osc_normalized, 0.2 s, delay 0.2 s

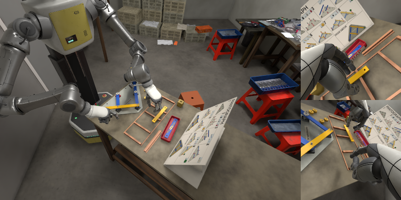R 572 -252 108, 0 0 -100, 71 70 0, 0, tips 27 86 101, 31 118 131, 6 44 70, -11 41 63. L 717 -3 90, -1 -1 -100, -99 11 1, 33, tips 14 -26 134, 26 -75 135, 7 -75 135, -11 -44 72. Base. Camera 1032 -496 822, -37 55 -75, 81 58 3

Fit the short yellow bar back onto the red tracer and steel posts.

[0.000, 0.000, 0.000, 0.000, 0.000, 0.000, 0.99, 0.000, 0.000, 0.000, 0.000, 0.000, 0.000, 0.000, 0.000, 0.000, 0.000, 0.000, 0.000, 0.032, 0.017, -0.083, -0.003, 0.001, 0.019, 0.36, 0.000, 0.000, 0.000, 0.000, 0.000, 0.000, 0.000, 0.000, 0.000, 0.000, 0.000, 0.000, 0.000, 0.000, 0.000]
